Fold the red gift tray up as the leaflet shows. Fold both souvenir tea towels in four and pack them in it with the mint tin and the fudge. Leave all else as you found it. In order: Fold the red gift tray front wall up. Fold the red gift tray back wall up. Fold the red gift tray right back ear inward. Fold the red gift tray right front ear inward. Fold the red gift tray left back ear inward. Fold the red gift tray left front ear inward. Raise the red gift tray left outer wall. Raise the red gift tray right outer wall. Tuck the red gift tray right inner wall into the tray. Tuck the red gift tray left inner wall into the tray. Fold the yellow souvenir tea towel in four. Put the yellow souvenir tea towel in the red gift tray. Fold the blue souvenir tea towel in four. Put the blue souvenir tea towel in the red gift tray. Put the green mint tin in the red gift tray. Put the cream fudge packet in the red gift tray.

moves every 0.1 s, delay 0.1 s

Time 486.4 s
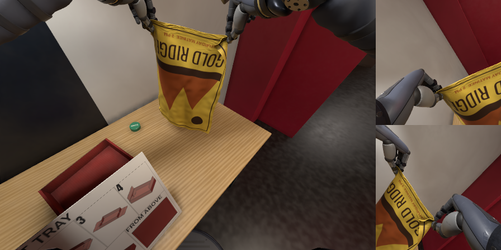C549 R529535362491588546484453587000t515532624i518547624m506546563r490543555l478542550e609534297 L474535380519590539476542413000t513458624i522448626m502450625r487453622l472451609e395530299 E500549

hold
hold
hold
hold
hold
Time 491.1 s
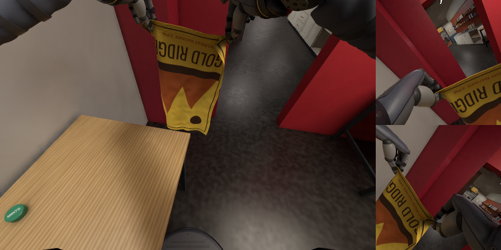C549 R528536362491588546484453587000t515533624i518547624m506546562r489543555l478543550e607534300 L474536380520590538476542412000t513457624i522448626m502450625r487453622l472451609e393530295 E500549

Rl500499500 B500500575
R499500500500499500500 L499500500 B500500578
B500500579
Rl501500500 B500500579
B500500576
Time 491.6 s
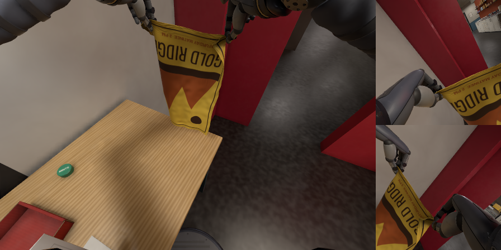C549 R528535362491588546483453587000t515533624i517547624m506546562r489543555l477542550e607534300 L474535380520590538476542413000t513457624i522448626m502451625r487453622l472451609e392530295 E500549

B500500571
B500500565
R502500500 B500500558
B500500549
B500500539
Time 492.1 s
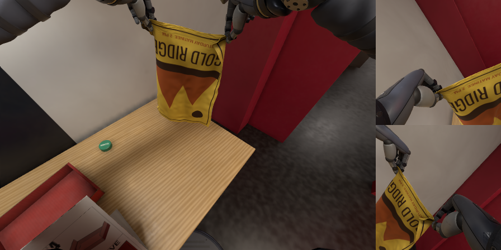C549 R528535362491588546483453587000t515533624i517547624m506546562r489543555l478542550e609534297 L474535380520590538476542413000t513457624i522448626m502451625r487453622l472451609e395531298 E500549

R502499499 L502499500 B500500529
B500500518
R502500499500501500500 L502500500
R503500499 L502500500
R502500500 L502500500
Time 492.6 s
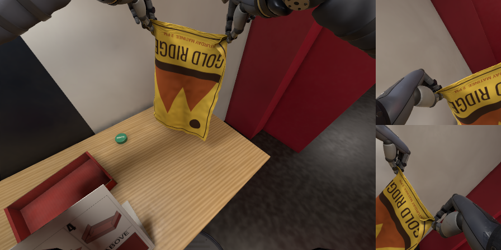C549 R528535362492588546484453587000t515533624i517547624m506546562r489543555l478542550e610534297 L474535380520590538476543413000t513457624i522448626m502451625r487453622l472451609e395530299 E500549

hold
hold
hold
hold
hold
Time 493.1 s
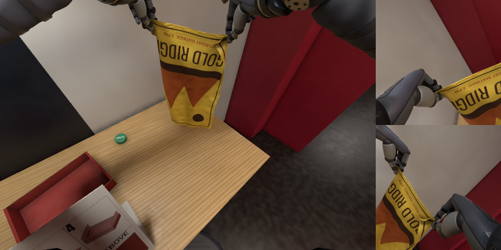C549 R529535362492588546484453587000t515533624i517547624m506546562r489543555l478542550e609534297 L474535380520590538476542413000t513457624i522448626m502451625r487453622l472451609e395530299 E500549

hold
hold
hold
hold
hold
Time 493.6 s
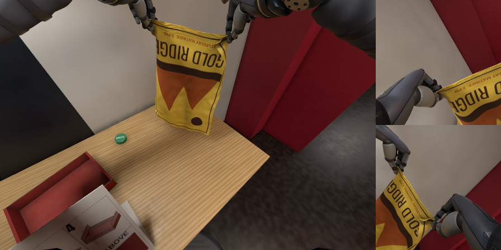C549 R529535362492588546484453587000t515533624i517547624m506546562r489543555l478542550e609534297 L474535380520590538476542413000t513457624i522448626m502451625r487453622l472451609e395530299 E500549

hold
hold
hold
hold
hold
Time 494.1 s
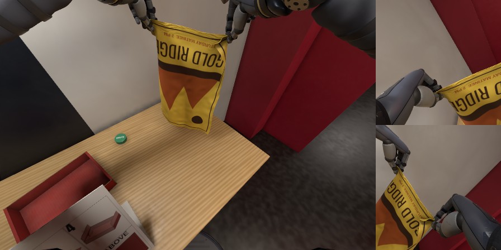C549 R529535362492588546484453587000t515533624i517547624m506546562r489543555l478542550e609534297 L474535380520590538476542413000t513457624i522448626m502451625r487453622l472451609e395530299 E500549

hold
hold
hold
hold
hold
